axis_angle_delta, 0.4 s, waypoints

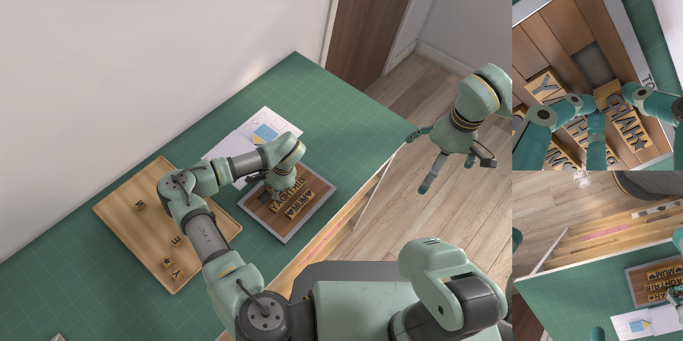R 423 -180 307, 0 0 -100, 0 100 0, 142, tips 0 -82 147, 71 41 147, -71 41 147. L 499 173 40, 9 6 -99, 66 75 10, 19, tips 0 34 147, 7 -5 147, -7 -6 147. Base. Camera -81 235 1046, 54 0 -84, 1 -100 1

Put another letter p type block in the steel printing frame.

right position: 0.0 -0.1 0.0; rotation: 0.10 -0.99 0.00 0.1
left position: 0.1 0.0 -0.3; rotation: -0.77 0.64 0.00 5.6; gripper: 0.4; thumb: 0.0 -1.0 -0.3; index: -0.3 0.7 -0.3; middle: 0.3 0.6 -0.2
base: 0.0 0.0 0.0
